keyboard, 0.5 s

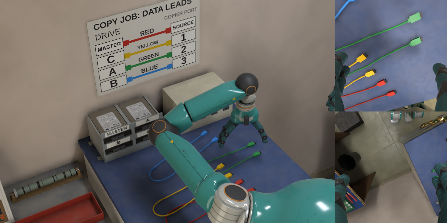R 517 966 1210, 0 100 0, -100 0 -4, 126, tips 0 -75 146, 12 74 147, -12 74 147. L 211 1195 1312, 0 100 0, 100 0 4, 126, tips 0 75 145, 12 -74 147, -12 -74 147. Base. Camera 1290, -2 63 78, 100 4 0

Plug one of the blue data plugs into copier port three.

L> a13 f2 w18 q20 x29 thumb 0 -17 0 index 0 21 0 middle 0 21 0
